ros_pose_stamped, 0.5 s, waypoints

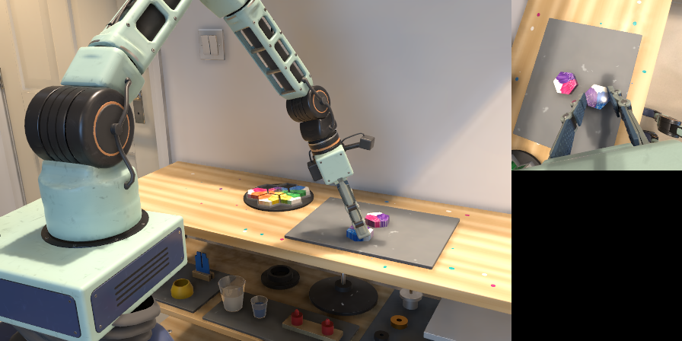R 531 -256 42, 15 -34 -93, -92 -40 0, 49. Camera -522 -522 531, 85 41 -32, 42 -91 -5
pose: {position: {x: 0.5313, y: -0.2560, z: 0.0416}, orientation: {x: 0.820, y: -0.540, z: 0.159, w: 0.102}}
gripper: {position: 0.0487}

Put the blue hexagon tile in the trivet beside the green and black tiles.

pose: {position: {x: 0.5427, y: -0.2423, z: 0.0688}, orientation: {x: 0.843, y: -0.504, z: 0.164, w: 0.094}}
gripper: {position: 0.0397}
